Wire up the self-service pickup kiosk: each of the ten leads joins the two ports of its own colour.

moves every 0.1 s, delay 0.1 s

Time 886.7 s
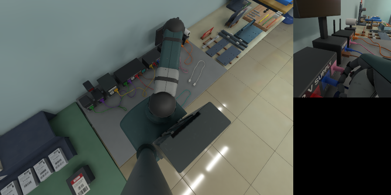C567 R527720425459578548577501563000t518536606i521553608m507544564e526593372 E462569

R497501503t503518489i503484489
R496501504
R496501505
R495501506500499499500
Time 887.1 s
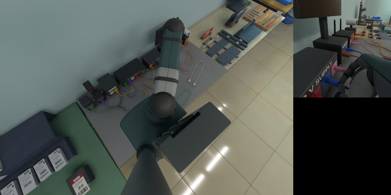C567 R526720425459578548577502564000t516537606i519553608m507545563e525593372 E462569

R494501508500498499500
R494501508
R494501509
hold
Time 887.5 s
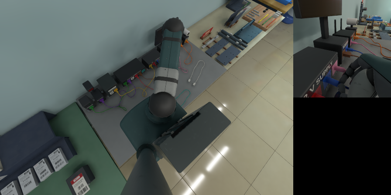C567 R525719426459578547577502564000t516537606i519554607m507545563e524593373 E462569

hold
R496501507
R497501505501500499500
R500501503
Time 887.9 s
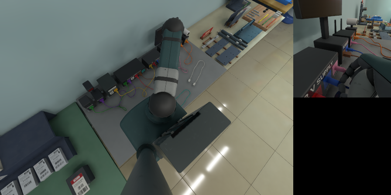C567 R525719426458578547577502564000t516538606i519554607m507545563e524592373 E462569

R501501501500500499500t504516490
R501501501t503512493i503488493m500500503
Rt502502498i501499498m500499506
R500501502500500500500t501496500i499507500m500498508
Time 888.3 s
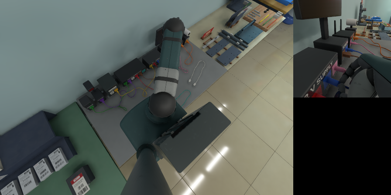C567 R526719425459578548577501564000t516538606i519554608m507545563e526592372 E462569

R501500502t501495500i499508500m500499508
R502497500t500494501i498508501
R504494497500501500500t500497501i499504501
R505491495i500500501m500501502
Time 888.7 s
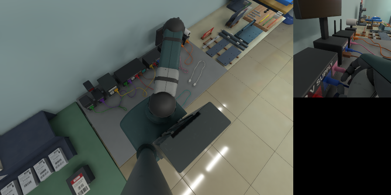C567 R527719425459578548577501563004t518533606i518561607m507543573e526592371 E462569

R505489495500501500500i500499500
R505487493500501500500
R505485493500501500500
R505485493500501500500
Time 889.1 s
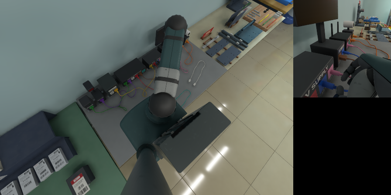C567 R529716423460578549578501562006t518532606i518562608m507544574e528588370 E462569

R505486494500501500500
R504489495500501500500
R504491496500501500500
R502495498
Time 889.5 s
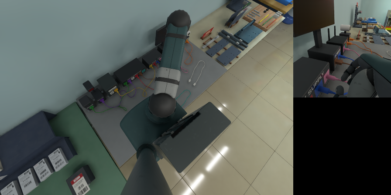C567 R531709420461578550580501561006t518532607i518562608m507544575e529582368 E462569

R501498499
hold
hold
Rt500500501i500501502
Rt501494508i498509511
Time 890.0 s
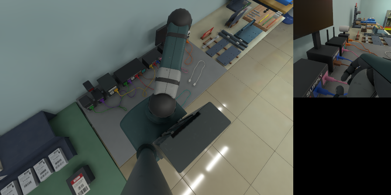C567 R532708419462578550580501560006t518532607i518562608m507544575e529581367 E462569

Rt501479517i497526517
Rt501465516i498535513
Rt499467508i500529504
Rt497477500
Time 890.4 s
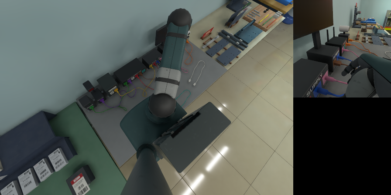C567 R532708419462578550580501560050t519505625i515594626m507544575e529581367 E462569

Rt497488498i501507498
Ri500504499
hold
hold
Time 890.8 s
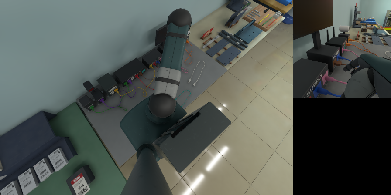C567 R532708419462578550580501560072t516488623i516606624m507544575e529581367 E462569

hold
B497500503
B491500510
B484500519
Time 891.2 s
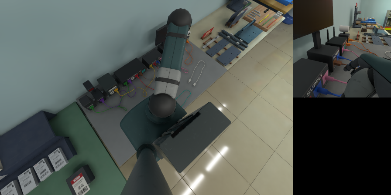C567 R532708419462578550580501560072t516488623i515606624m507544575e529581367 E462569

B476499528
R499499499 B469499537
B461498544
B455498551
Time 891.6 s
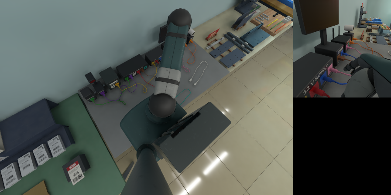C567 R531708419462578550580501560072t516488623i515606624m507544575e529581369 E462569

B449497558
B444497564
R499500500 B439496570
B434495575
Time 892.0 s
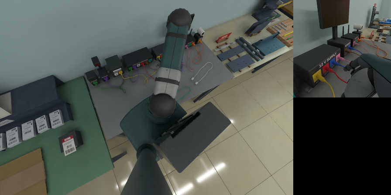C567 R532708419462578550580501560072t516488623i515606624m507544575e529581370 E462569

B430495580
R501499500500500500500 B427495581
R500500500 B425494584
B424494587
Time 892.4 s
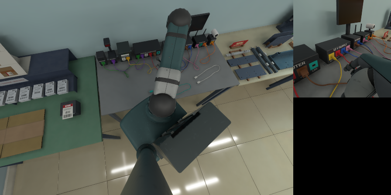C567 R531708419461578550580501560072t516488623i515606624m507544575e529581370 E462569

B425494586
B425494586
B425493586
B426494584
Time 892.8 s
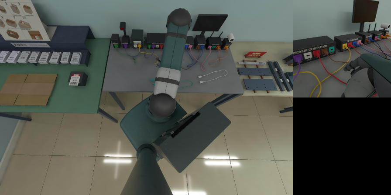C567 R531708419461578550580501560072t516488623i515606624m507544575e529581370 E462569

B429494579
B433495575
B437495571
R500500501 B441496565
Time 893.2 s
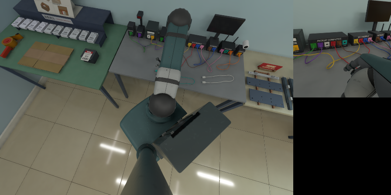C567 R531708419461578550580501560072t516488623i515606624m507544575e529581370 E462569

B446496560
R501500501 B452497553
B459497546
B466498537
